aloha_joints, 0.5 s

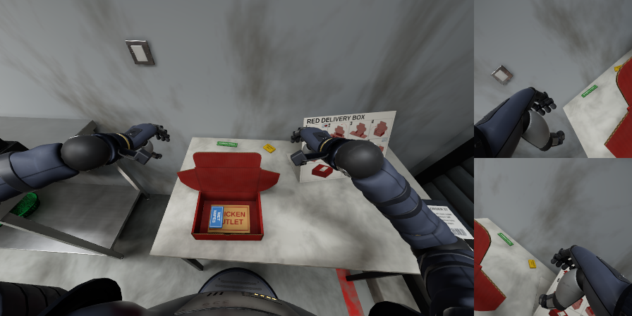R joints 35 43 -31 138 26 -89 46, 499 -171 273, 34 6 -94, 93 13 34, 66, tips 15 6 124, 21 87 125, 4 88 125, -12 88 122, -28 90 109. L joints 88 85 -94 136 35 -49 65, 493 282 270, 36 -5 -93, -92 14 -37, 47, tips 15 -16 124, 21 -78 126, 4 -78 125, -12 -78 122, -28 -80 109. Torso joints 738. Base. Camera 129 5 647, 66 4 -75, 6 -100 0
[1.541, 1.479, -1.643, 2.378, 0.611, -0.853, 1.129, 0.49, 0.015, -0.016, 0.124, 0.021, -0.078, 0.126, 0.004, -0.078, 0.125, -0.012, -0.078, 0.122, -0.028, -0.080, 0.109, 0.619, 0.751, -0.547, 2.405, 0.446, -1.550, 0.798, 0.69, 0.015, 0.006, 0.124, 0.021, 0.087, 0.125, 0.004, 0.088, 0.125, -0.012, 0.088, 0.122, -0.028, 0.090, 0.109, 0.738, 0.000, 0.000, 0.000]

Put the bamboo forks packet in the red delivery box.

[1.544, 1.495, -1.641, 2.396, 0.609, -0.855, 1.130, 0.49, 0.015, -0.016, 0.124, 0.021, -0.078, 0.126, 0.004, -0.078, 0.125, -0.012, -0.079, 0.122, -0.028, -0.080, 0.109, 0.618, 0.755, -0.544, 2.424, 0.445, -1.561, 0.805, 0.70, 0.015, 0.006, 0.125, 0.021, 0.087, 0.125, 0.004, 0.088, 0.125, -0.012, 0.088, 0.122, -0.028, 0.089, 0.109, 0.738, 0.078, -0.001, -0.017]
